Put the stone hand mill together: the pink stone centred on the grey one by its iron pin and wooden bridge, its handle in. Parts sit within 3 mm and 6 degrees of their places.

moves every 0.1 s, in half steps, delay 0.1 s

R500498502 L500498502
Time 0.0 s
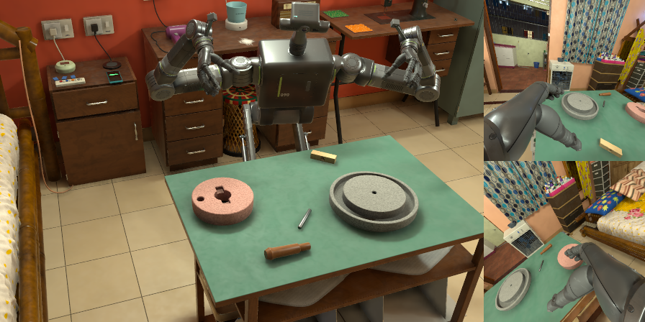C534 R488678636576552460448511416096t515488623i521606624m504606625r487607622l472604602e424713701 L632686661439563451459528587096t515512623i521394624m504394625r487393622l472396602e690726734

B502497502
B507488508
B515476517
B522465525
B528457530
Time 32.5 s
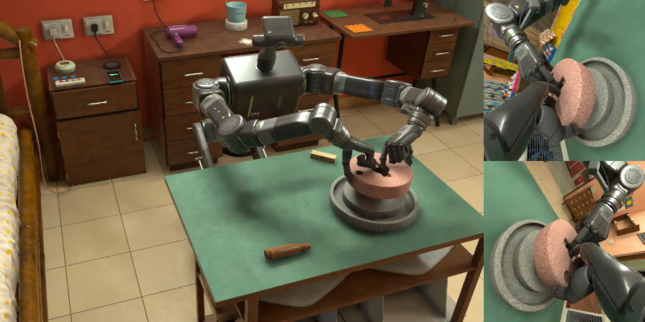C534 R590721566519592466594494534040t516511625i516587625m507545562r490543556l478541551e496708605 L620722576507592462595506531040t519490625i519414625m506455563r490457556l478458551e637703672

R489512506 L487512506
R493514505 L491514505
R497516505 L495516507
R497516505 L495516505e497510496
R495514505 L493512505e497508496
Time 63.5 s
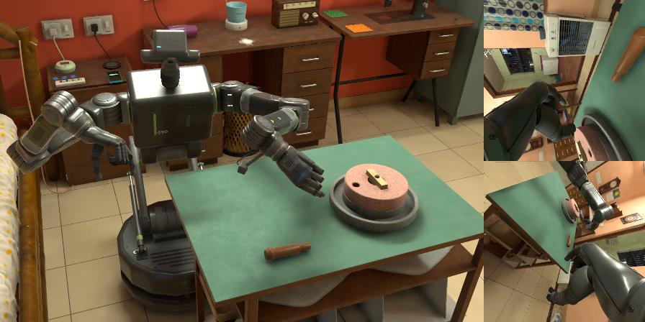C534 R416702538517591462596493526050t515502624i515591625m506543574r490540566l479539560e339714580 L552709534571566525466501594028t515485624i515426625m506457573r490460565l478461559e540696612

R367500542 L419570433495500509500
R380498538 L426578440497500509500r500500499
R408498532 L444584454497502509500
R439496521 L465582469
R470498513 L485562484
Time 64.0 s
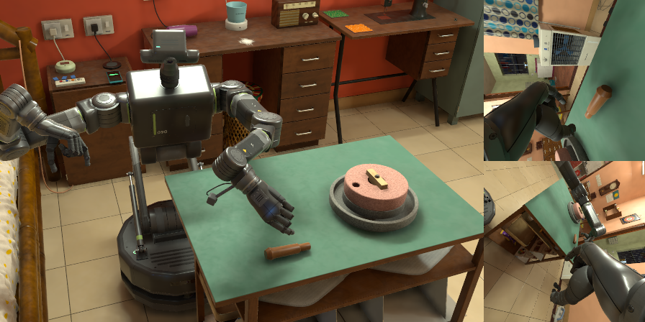C534 R381703548517591462596493526050t515502624i515591625m506543574r490540566l479539560e319715599 L530729515565572523467500594031t515485624i515422625m506457575r490460566l478461560e519703600

R491498505 L495538495498500500500
L500516502
R500496502
hold
hold
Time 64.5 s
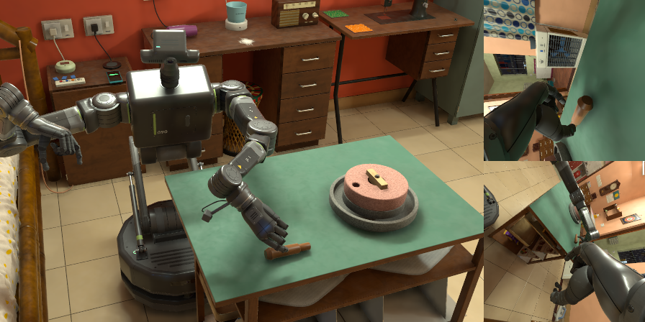C534 R377703549517591463596493526050t515502624i515591625m506543574r490540566l479539560e317714601 L528739513565573522467501594031t515485624i515422625m506457575r490460566l478461560e516709599

hold
hold
R503498504 L503498504
R505498503 L505498505
hold
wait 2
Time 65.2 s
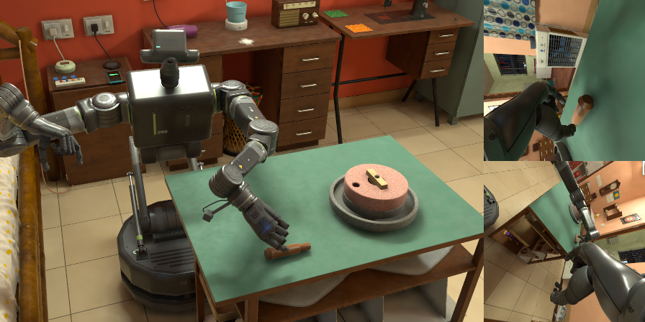C534 R377703550516591463596493526050t515502624i515591625m506543574r490540566l479539560e317715601 L528739513565573522467501594031t515485624i515422625m506457575r490460566l478461560e517709599

L503510504
L507522505
L509532507
L507532507502500502500
R503496504 L507530507
L507524505
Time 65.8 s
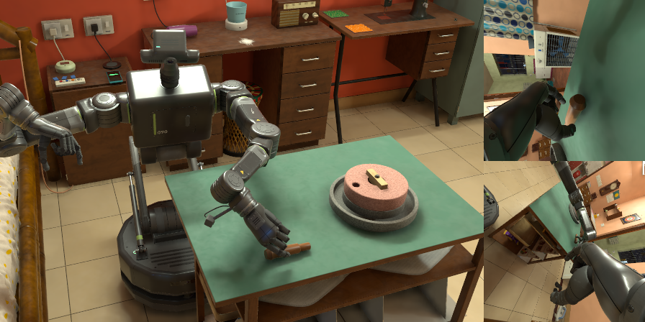C534 R377703549516591463596493526050t515502624i515591625m506543574r490540566l479539560e317715601 L529745513564573523467500594031t515485624i515422625m506457575r490460566l478461560e519712600

L505514505
hold
hold
L500498502
hold
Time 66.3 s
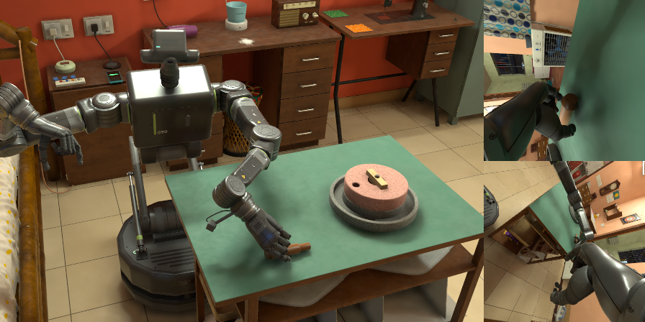C534 R377703550516591463596493526050t515502624i515591625m506543574r490540566l479539560e317714601 L530748514564573523467499594031t515485624i515422625m506457575r490460566l478461560e520714600

Lt500497500i500503500
Lt500491500i500508500
Lt500488500i500512500
Lt500488500i500512500
Lt500489500i500512500
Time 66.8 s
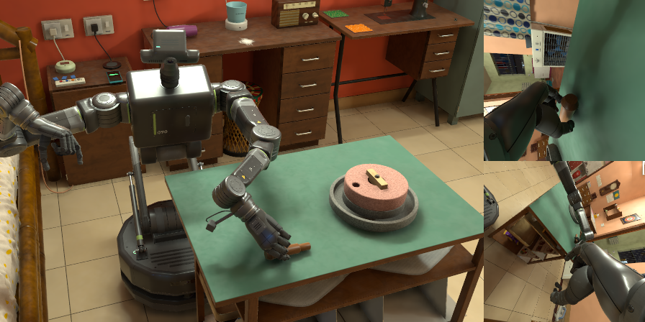C534 R377703550516591463596493526050t515502624i515591625m506543574r490540566l479539560e317714601 L530749514564573523467499594016t515475625i515431625m507457575r490460566l478461560e519714600

Lt500499499i500502499
Lt501494497i501507497m500500498r500500499l501500498
Lt501488496i502512496m500500497r500500497l501500497
Lt501486496i502512496m500500497
Li502513497m500500497r500500497l501500497
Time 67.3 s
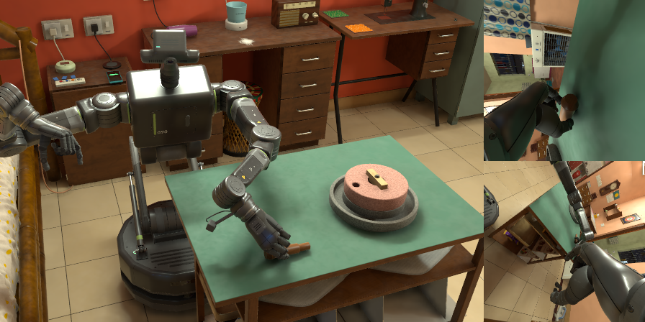C534 R377703550516591463596493526050t515502624i515591625m506543574r490540566l479539560e317715601 L530749514564573523467499594013t515473624i515434625m507456572r490460564l479461558e519714600

Lt501486497m500500497r500500497
Lm500500497l500500498
Lm500500497r500500497l500500498
L501494504e496492499
L503482504i502514496m500500497r500499497l500499498
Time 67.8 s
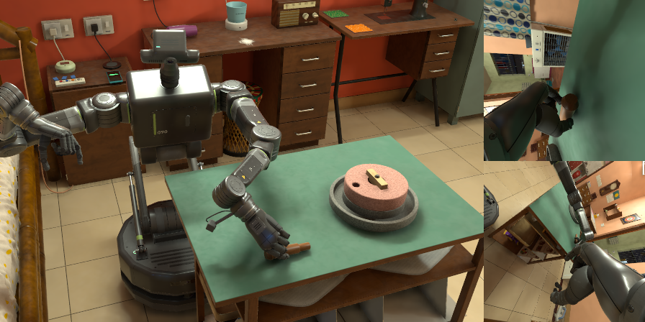C534 R377703550516591463596493526050t515502624i515591625m506543574r490540566l479539560e317714601 L530749514564573523467499594012t515472624i515434625m507456568r490460560l479461554e519714600

L503464504
L505436507m500500497l500499498
L512408514496500501500
L526384526489496506500m500499498r500499499l500499499
L541376540480490513500e555444530
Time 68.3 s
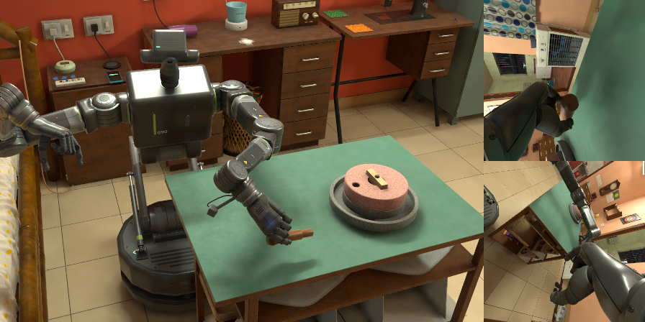C534 R377703550517591463596493526050t515502624i515591625m506543574r490540566l479539560e317714601 L532734515564574522467501594012t515473624i516434625m507456564r490459557l478459552e521708601

L559374554467486523500
L570388564458484531500r499499499l500499499
L580408571453480537500
L580424575452478542500
L582442577452478544500e589514582
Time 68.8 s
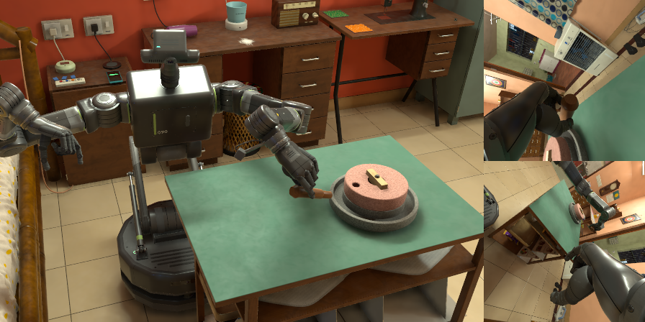C534 R378703550517591463596493526050t515502624i515591625m506543574r490540566l479539560e317715601 L547707529542591501451522585013t515473624i516434625m507455563r490458556l478458551e543698614

L584454576454478545500e582522587
L582468575457480547500e572530588
L582476577457478549500e564538591
L582486575459478551500e555538593
L582494575461480552500
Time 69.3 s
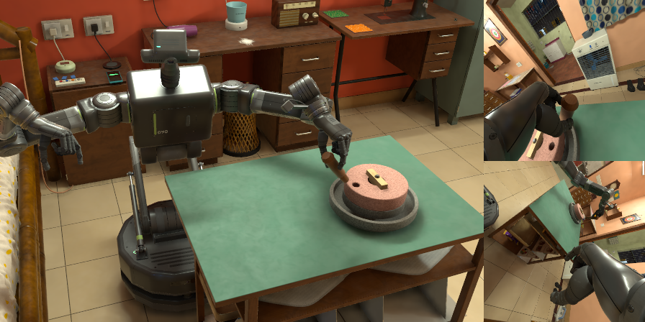C534 R378703550517591463596493526050t515502624i515591625m506543574r490540566l479539560e317715601 L564698545509595470429527565013t515473624i516434625m507455563r490458556l478458551e564705637

L580506573463480552500
L578516571467480551500
L568526562473484547500
L554532550479488538500
L533534533487492524500
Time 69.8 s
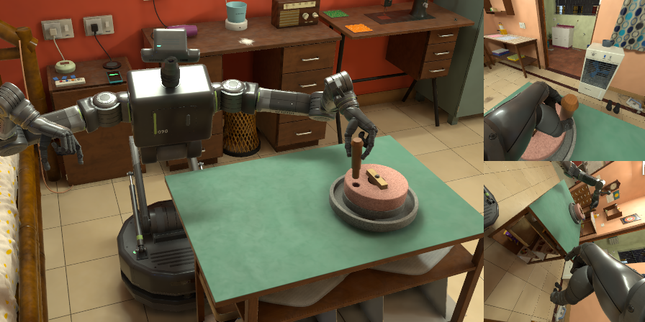C534 R378703550516591463596493526050t515502624i515591625m506543574r490540566l479539560e317714601 L583700562477577440411507544013t515473624i516434625m507455563r490458556l478458551e573714664

L515526518
L503514506
hold
hold
hold
Lt502487497r500499500
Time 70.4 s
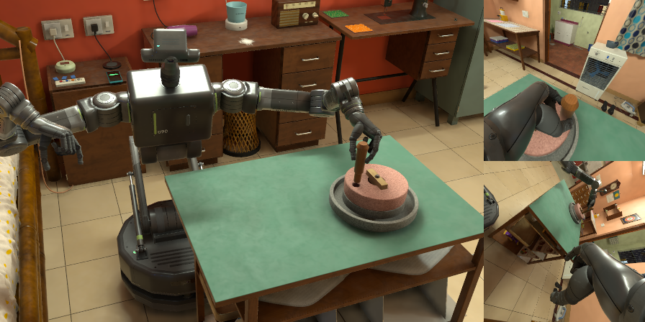C534 R378703550516591463596493526050t515502624i515591625m506543574r490540566l479539560e317714601 L588706566471571435409500541013t515473624i516434625m507455563r490458556l478458551e574716674

hold
hold
L498498500
hold
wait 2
L498504502502500498500
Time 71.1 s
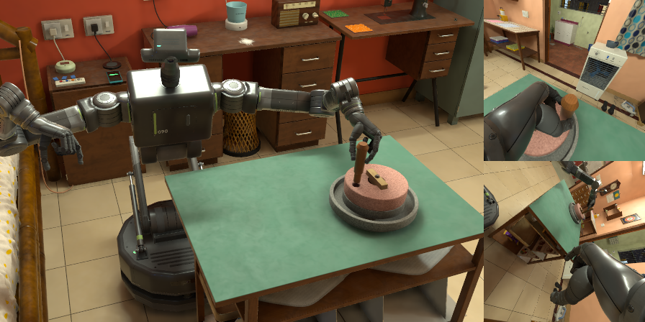C534 R378703550516591463596493526050t515502624i515591625m506543574r490540566l479539560e317714601 L588706566471571436409500541013t515473624i516434625m507455563r490457556l478458551e574716673

L498510500
L498514500502500500500
L498512502
L498512502
L498510502
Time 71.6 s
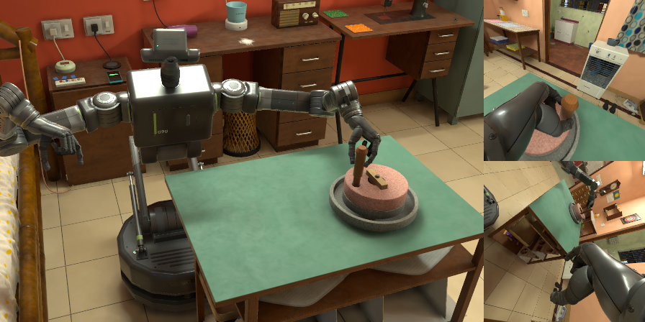C534 R378703550516591463596493526050t515502624i515591625m506543574r490540566l479539560e317714601 L588709566472572437409500541013t515473624i516434625m507455563r490457556l478458551e574717674

hold
hold
hold
L500508502
L500520502
L500526502
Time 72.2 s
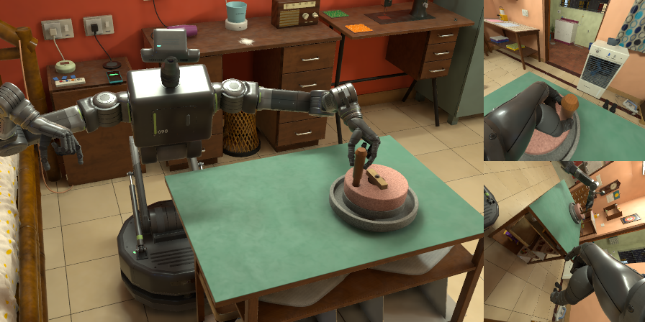C534 R378703550516591463596493526050t515502624i515591625m506543574r490540566l479539560e317714601 L587711566472572436409500541013t515473624i516434625m507455563r490457556l478458551e574717675

L500524502
L500514502
hold
hold
Lt501493498i500507498
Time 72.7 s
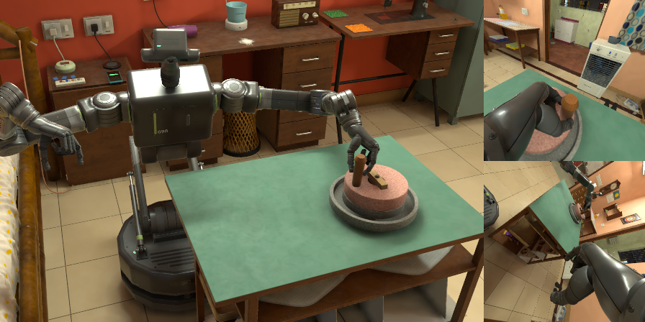C534 R378703550516591463596493526050t515502624i515591625m506543574r490540566l479539560e317714601 L588716566472572436409500541013t515473624i516434625m507455563r490457556l478458551e574718678

Lt499500500i500501500
Lt500501500i500499500
Lt500501500i500498500
Lt500502500i500498500
Lt500503500i500497500
L498498502t500508500i500492500m500501504r500502503l501502503
Lt500512500i500487500m500501507r500503504l500501503
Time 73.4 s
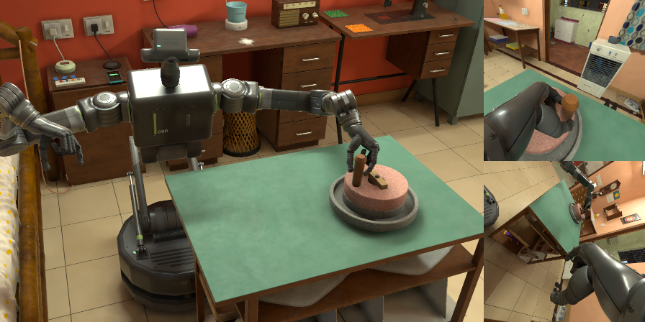C534 R378703550516591463596493526050t515502624i515591625m506543574r490540566l479539560e317714601 L588716566472572437409500541018t515476624i515431626m507455563r490457556l478458551e574718678

Lt500511500m500502507r500500505l501502506
Lm499500506r500500504l500501503
Lm499500504r500500502
Lm500499503r500500502l500500502
L503494506r500500502
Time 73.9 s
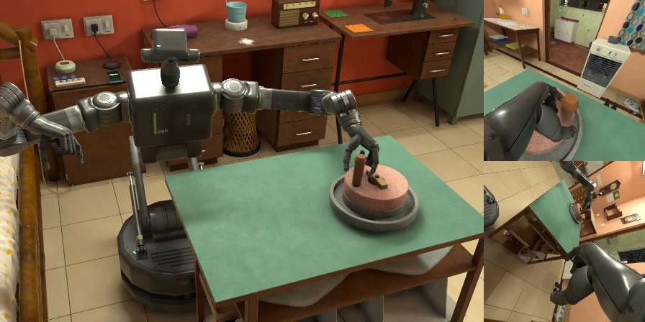C534 R378703550516591463596493526050t515502624i515591625m506543574r490540566l479539560e317714601 L588716566472572437409500541036t515489624i515418626m506457573r490459562l478460556e574718678

L506486515r500500502
L512472528r500500502l501500502
L516458542
L520440550r500501501
L520420550r500501501
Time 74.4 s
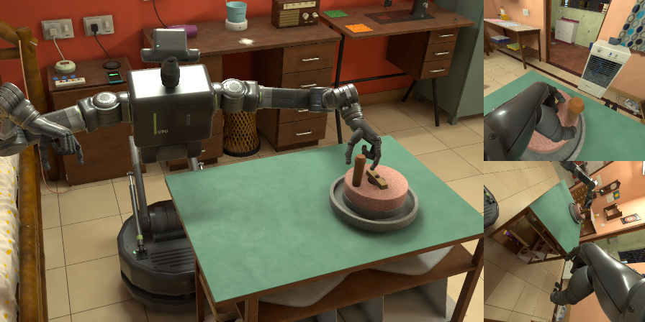C534 R378703550516591463596493526050t515502624i515591625m506543574r490540566l479539560e317714601 L590713570472572436409500541037t515489624i515418626m506456574r490459565l479460559e574716681

L519406548
L519402546l500501500e502480473
L516410542
L516418538
L513436530
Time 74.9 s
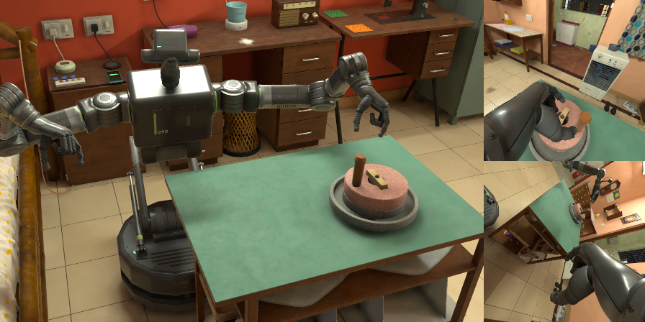C534 R378703550516591463596493526050t515502624i515591625m506543574r490540566l479539560e318715601 L595689583471572436409500541037t515489624i515418626m506456574r490460566l479461560e574711679

L510452523
L504470514
hold
hold
hold
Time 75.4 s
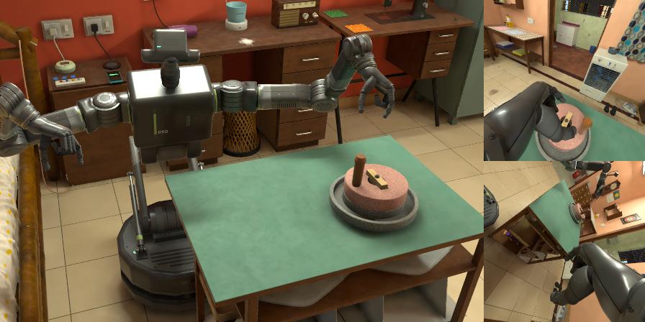C534 R378703550516591463596493526050t515502624i515591625m506543574r490540566l479539560e318715601 L598679588471572437409500541037t515489624i515418626m506456574r490460566l479461559e574708673

hold
hold
hold
hold
hold
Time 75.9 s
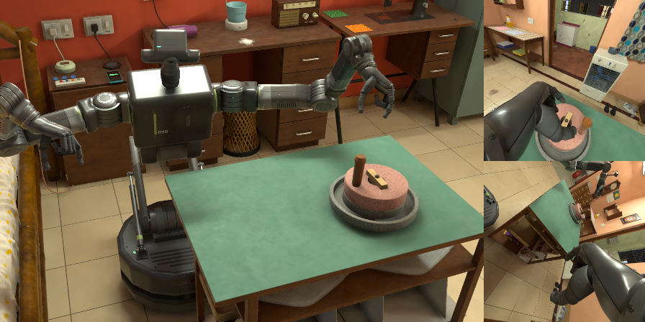C534 R378703550516591463596493526050t515502624i515591625m506543574r490540566l479539560e318715601 L598679588472572437409500541037t515489624i515418626m506456574r490460566l479461559e574708673

hold
hold
hold
hold
hold
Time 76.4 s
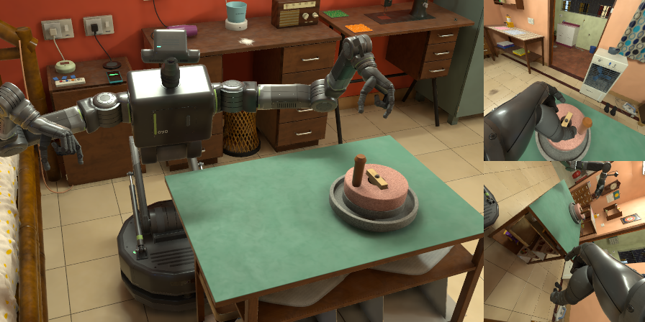C534 R378703550516591463596493526050t515502624i515591625m506543574r490540566l479539560e318715601 L598679588472572437409500541037t515489624i515418626m506456574r490460566l479461559e574708673

done
